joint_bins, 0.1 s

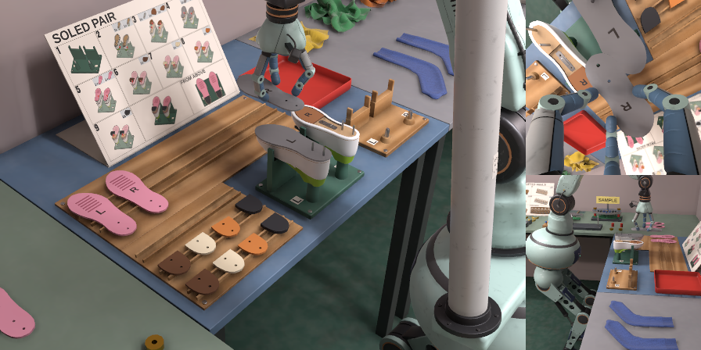R joints 5 13 108 1 49 -31, 433 -33 187, 1 0 -100, 90 44 1, 55, tips 0 -33 145, 35 20 147, -31 14 146. Torso joints 223. Base. Camera -301 861 849, 52 -60 -61, -75 -66 1

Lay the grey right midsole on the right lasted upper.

136 121 138 130 125 119 73 128 128 128 128 128 128 128 128 128 128 128 128 128
